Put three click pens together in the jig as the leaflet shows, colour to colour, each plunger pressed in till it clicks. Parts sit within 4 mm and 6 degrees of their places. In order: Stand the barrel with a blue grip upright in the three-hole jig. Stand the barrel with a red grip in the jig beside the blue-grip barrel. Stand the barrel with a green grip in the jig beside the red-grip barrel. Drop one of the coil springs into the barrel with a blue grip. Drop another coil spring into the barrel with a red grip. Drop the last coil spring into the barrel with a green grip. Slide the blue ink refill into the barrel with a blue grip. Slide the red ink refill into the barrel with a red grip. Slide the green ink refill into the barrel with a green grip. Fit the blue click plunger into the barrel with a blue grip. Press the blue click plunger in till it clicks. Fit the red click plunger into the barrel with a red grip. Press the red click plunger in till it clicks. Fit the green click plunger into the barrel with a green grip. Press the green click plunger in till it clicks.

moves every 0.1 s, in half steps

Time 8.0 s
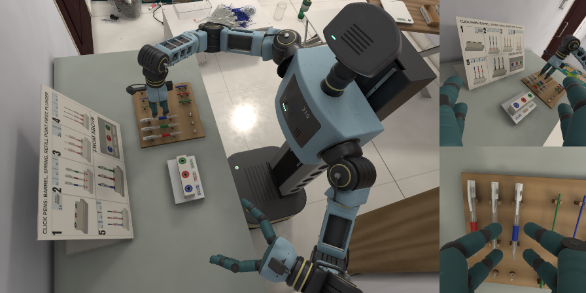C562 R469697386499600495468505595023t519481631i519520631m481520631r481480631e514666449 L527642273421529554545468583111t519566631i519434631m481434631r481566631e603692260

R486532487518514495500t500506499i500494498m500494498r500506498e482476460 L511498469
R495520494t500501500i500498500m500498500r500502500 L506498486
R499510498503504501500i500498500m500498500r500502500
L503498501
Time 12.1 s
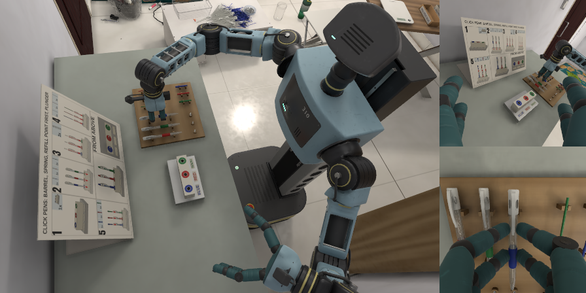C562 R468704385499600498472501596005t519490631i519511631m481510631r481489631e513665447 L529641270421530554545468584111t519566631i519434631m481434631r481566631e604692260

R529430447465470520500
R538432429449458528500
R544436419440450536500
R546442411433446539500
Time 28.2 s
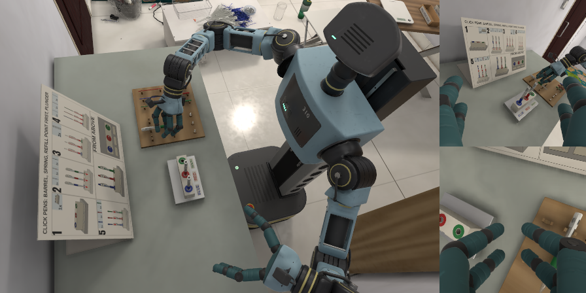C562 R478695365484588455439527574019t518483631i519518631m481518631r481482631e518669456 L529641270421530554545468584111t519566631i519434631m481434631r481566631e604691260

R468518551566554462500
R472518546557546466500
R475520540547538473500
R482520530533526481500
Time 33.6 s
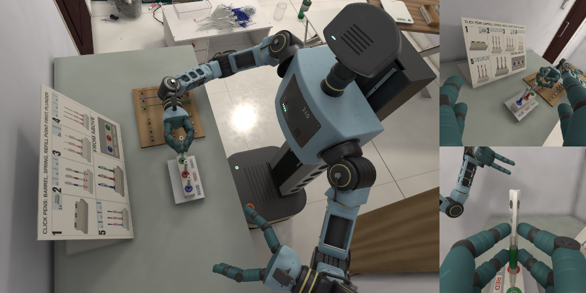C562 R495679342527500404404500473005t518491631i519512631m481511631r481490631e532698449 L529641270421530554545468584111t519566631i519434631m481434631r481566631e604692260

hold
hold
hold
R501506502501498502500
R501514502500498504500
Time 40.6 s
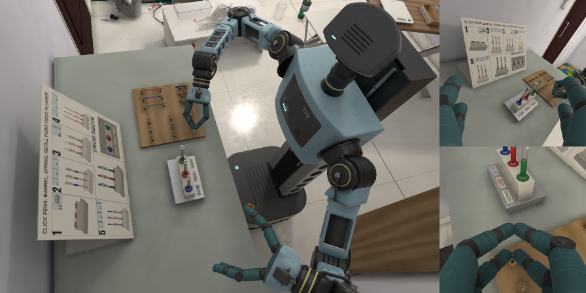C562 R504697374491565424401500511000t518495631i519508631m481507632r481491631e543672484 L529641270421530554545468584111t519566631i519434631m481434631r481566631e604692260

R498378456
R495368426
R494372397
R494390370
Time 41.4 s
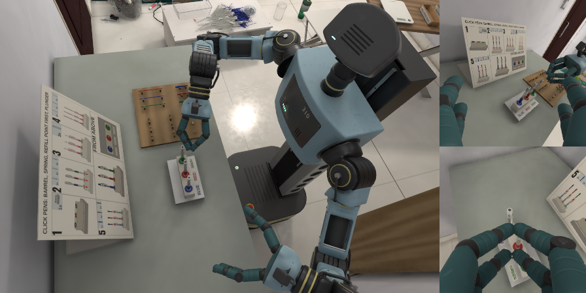C562 R502665334493565425401500510000t518495631i519508631m481507632r481491631e513671442 L529641270421530554545468584111t519566631i519434631m481434631r481566631e604691260

R497496385
R498510422
R499514454
R498512479
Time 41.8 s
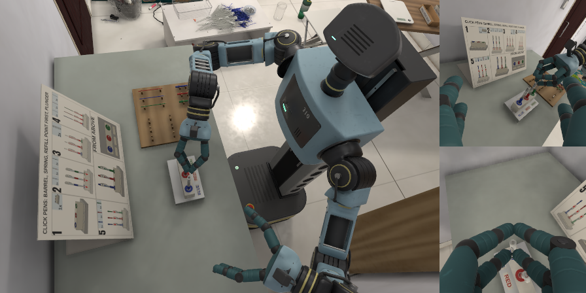C562 R502666320492565425401500510000t518495631i519508631m481507632r481491631e511668428 L529641270421530554545468584111t519566631i519434631m481434631r481566631e604691260

hold
hold
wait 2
Ri500497499
hold
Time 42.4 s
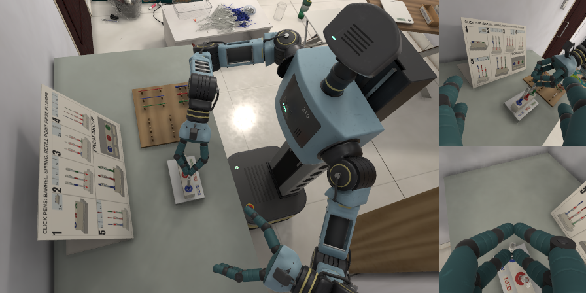C562 R502667319492564424401500511000t518495631i519508631m481507632r481491631e511669427 L529641270421530554545468584111t519566631i519434631m481434631r481566631e604692260

hold
R500500504
hold
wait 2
R501500493
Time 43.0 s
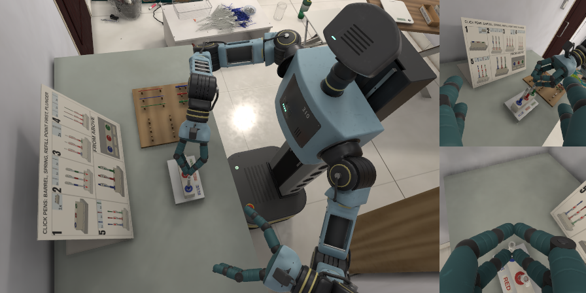C562 R501667319492564424401500511000t518495631i519508631m481507632r481491631e511669428 L529641270421530554545468584111t519566631i519434631m481434631r481566631e604692260

R500500482
R499504476
R499506476
R501510484
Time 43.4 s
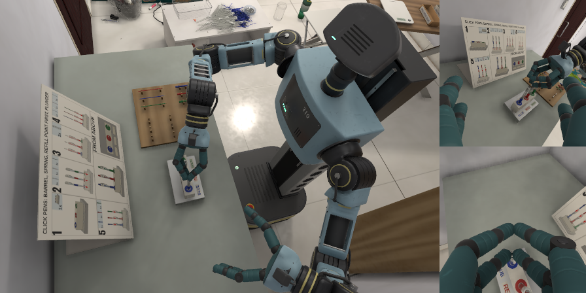C562 R501668315492565424401500511000t518495631i519508631m481507632r481491631e511669424 L529641270421530554545468584111t519566631i519434631m481434631r481566631e604692260

R501512493
R502514499
R501514502t500502499
hold
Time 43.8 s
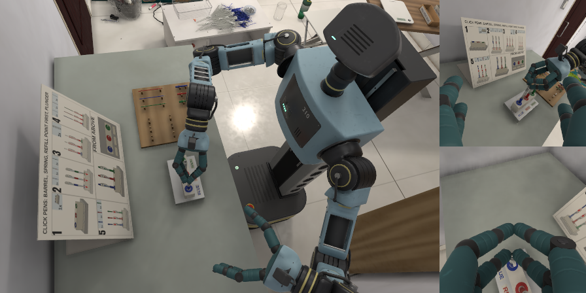C562 R501670314492565424401500511000t518495631i519508631m481507632r481491631e512670424 L529641270421530554545468584111t519566631i519434631m481434631r481566631e604692260

hold
hold
hold
Rt500501499i500498498m500495497r500505498
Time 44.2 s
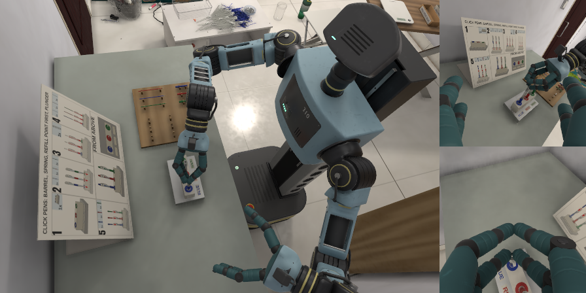C562 R501671314492564424401500511000t518495630i519508631m481507632r481491631e512670424 L529641270421530554545468584111t519566631i519434631m481434631r481566631e604692260

R502496504t500496500i500502500m500500499r500501499
R501488506t500490500i500507500m500506499r500496499
R503480510t500489501i500508501m500508500r500494500
R503468523m500508500r500494500
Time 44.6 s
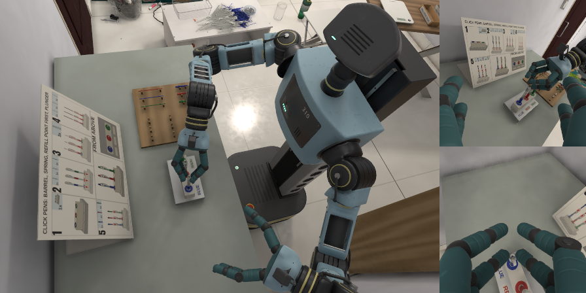C562 R501669315492564424401500511012t518486631i519514631m481513631r481487631e512669424 L529641270421530554545468584111t519566631i519434631m481434631r481566631e604692260

R505460540m500505500
R505464574t500499500i500501500m500502500r500498500
R506478607497500499500t500501500
R507508636
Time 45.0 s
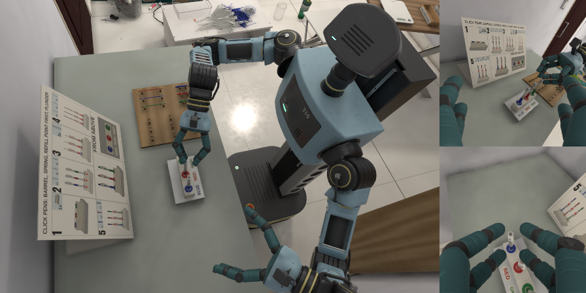C562 R501663328491564423401500511016t518484631i519516631m481516631r481484631e511668433 L529641270421530554545468583111t519566631i519434631m481434631r481566631e604692260

R506534652497500499500
R508560656
R506576652499500498500
R506590648
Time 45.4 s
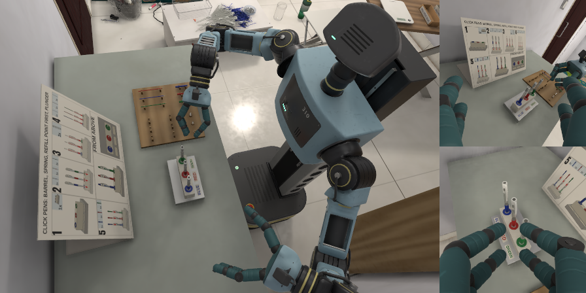C562 R501673354491562422401500512015t518485631i519516631m481516631r481484631e521674459 L529641270421530554545468583111t519566631i519434631m481434631r481566631e604692260

R505598641
R507604631500498500500
R507604618
R506598594
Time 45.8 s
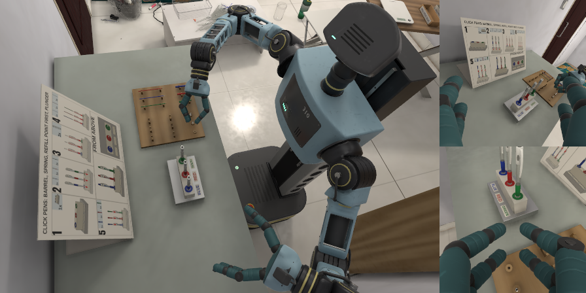C562 R502691376491561421401500511015t518485631i519516631m481516631r481484631e541670484 L529641270421530554545468583111t519566631i519434631m481434631r481566631e604692260

R503584571500500500500
R502564544
R501546524
R501526511
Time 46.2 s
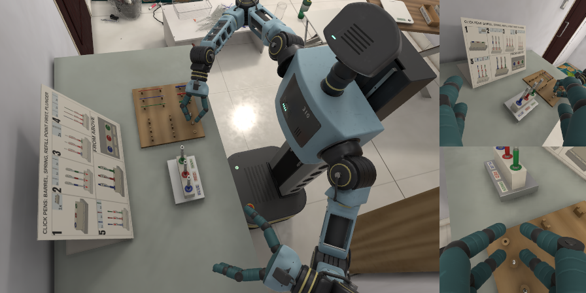C562 R502702383491561421401500511015t518485631i519516631m481516631r481484631e549662490 L529641270421530554545468584111t519566631i519434631m481434631r481566631e604692260

hold
hold
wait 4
R502498499
hold
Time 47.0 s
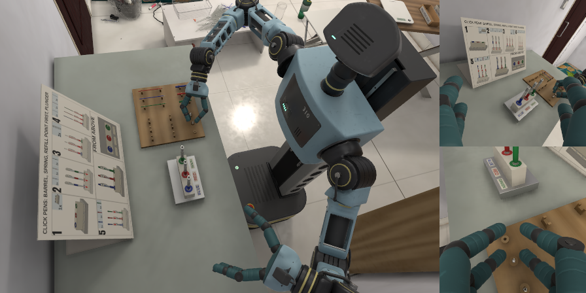C562 R502702383491561421401500511015t518485631i519516631m481516631r481484631e549663490 L529641270421530554545468584111t519566631i519434631m481434631r481566631e604692260

hold
hold
R501508502
R502518504
R502526504
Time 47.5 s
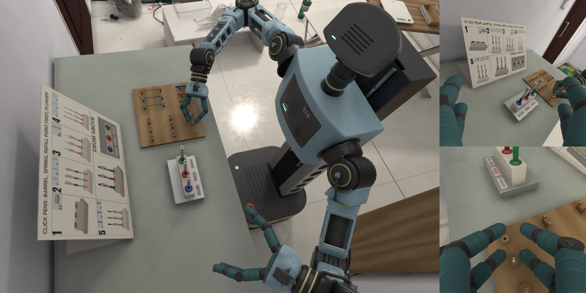C562 R501704383491561421401500511015t518485631i519516631m481516631r481484631e549663490 L529641270421530554545468584111t519566631i519434631m481434631r481566631e604692260

R502526504
R502518504
hold
hold
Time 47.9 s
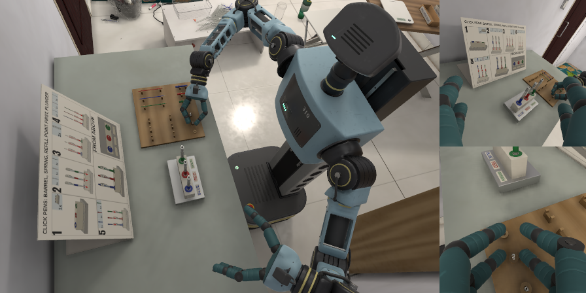C562 R501707384491561421401500511015t518485631i519516631m481516631r481484631e549664490 L529641270421530554545468584111t519566631i519434631m481434631r481566631e604692260

hold
Rt500505500i500495500m500495500r500505500
hold
Rt500505500m500495500
Rt500505500i500495500m500495500r500505500
